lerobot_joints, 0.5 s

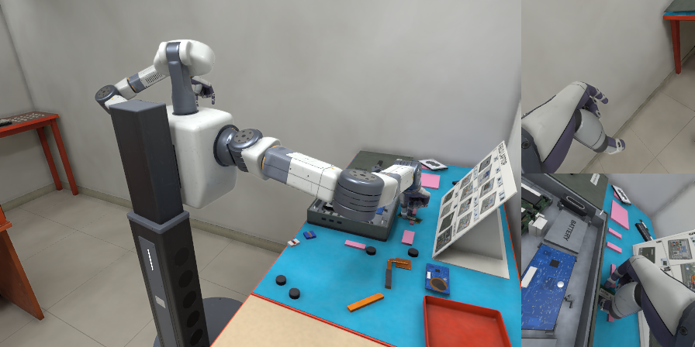R joints 113 101 -124 98 78 -42 10, 447 -592 15, 0 0 -100, 99 -15 0, 10, tips 15 29 124, 15 64 126, 6 44 75, -10 40 66, -21 39 60. L joints 142 78 -110 117 96 -81 29, 460 341 304, 0 0 -100, -99 17 0, 51, tips 15 -2 125, 15 -92 125, 6 -43 75, -10 -40 66, -22 -39 59. Torso joints 602. Base. Camera -613 -786 628, 72 55 -41, 59 -81 -5
{"right_j1.pos": 112.9, "right_j2.pos": 101.4, "right_j3.pos": -124.1, "right_j4.pos": 97.7, "right_j5.pos": 78.2, "right_j6.pos": -42.2, "right_j7.pos": 9.7, "right_grip.pos": 10, "right_thumb_x.pos": 15.4, "right_thumb_y.pos": 28.9, "right_thumb_z.pos": 124.2, "right_index_x.pos": 15.3, "right_index_y.pos": 64.3, "right_index_z.pos": 125.5, "right_middle_x.pos": 6.2, "right_middle_y.pos": 43.6, "right_middle_z.pos": 74.8, "right_ring_x.pos": -9.9, "right_ring_y.pos": 40.1, "right_ring_z.pos": 66.4, "right_little_x.pos": -21.4, "right_little_y.pos": 39.1, "right_little_z.pos": 60.1, "left_j1.pos": 141.7, "left_j2.pos": 78.1, "left_j3.pos": -109.6, "left_j4.pos": 116.6, "left_j5.pos": 95.5, "left_j6.pos": -80.8, "left_j7.pos": 29.4, "left_grip.pos": 53, "left_thumb_x.pos": 15.2, "left_thumb_y.pos": -1.5, "left_thumb_z.pos": 124.6, "left_index_x.pos": 15.3, "left_index_y.pos": -91.6, "left_index_z.pos": 125.5, "left_middle_x.pos": 6.5, "left_middle_y.pos": -43.4, "left_middle_z.pos": 74.5, "left_ring_x.pos": -10.0, "left_ring_y.pos": -40.2, "left_ring_z.pos": 65.9, "left_little_x.pos": -21.6, "left_little_y.pos": -38.8, "left_little_z.pos": 59.4, "t1.pos": 602.2, "forward.pos": 0.0, "left.pos": 0.0, "turn_left.pos": 0.0}

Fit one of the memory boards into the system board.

{"right_j1.pos": 113.0, "right_j2.pos": 101.8, "right_j3.pos": -122.5, "right_j4.pos": 98.3, "right_j5.pos": 78.3, "right_j6.pos": -43.9, "right_j7.pos": 9.5, "right_grip.pos": 10, "right_thumb_x.pos": 14.9, "right_thumb_y.pos": 28.7, "right_thumb_z.pos": 124.3, "right_index_x.pos": 15.4, "right_index_y.pos": 64.3, "right_index_z.pos": 125.8, "right_middle_x.pos": 6.1, "right_middle_y.pos": 43.5, "right_middle_z.pos": 74.8, "right_ring_x.pos": -9.9, "right_ring_y.pos": 40.1, "right_ring_z.pos": 66.5, "right_little_x.pos": -21.1, "right_little_y.pos": 39.1, "right_little_z.pos": 60.2, "left_j1.pos": 141.7, "left_j2.pos": 78.1, "left_j3.pos": -109.6, "left_j4.pos": 116.6, "left_j5.pos": 95.5, "left_j6.pos": -80.8, "left_j7.pos": 29.4, "left_grip.pos": 53, "left_thumb_x.pos": 15.3, "left_thumb_y.pos": -1.5, "left_thumb_z.pos": 124.6, "left_index_x.pos": 15.5, "left_index_y.pos": -91.4, "left_index_z.pos": 125.4, "left_middle_x.pos": 6.6, "left_middle_y.pos": -43.2, "left_middle_z.pos": 73.9, "left_ring_x.pos": -10.0, "left_ring_y.pos": -40.2, "left_ring_z.pos": 66.0, "left_little_x.pos": -21.4, "left_little_y.pos": -39.3, "left_little_z.pos": 59.6, "t1.pos": 602.2, "forward.pos": 0.0, "left.pos": 0.0, "turn_left.pos": 0.0}
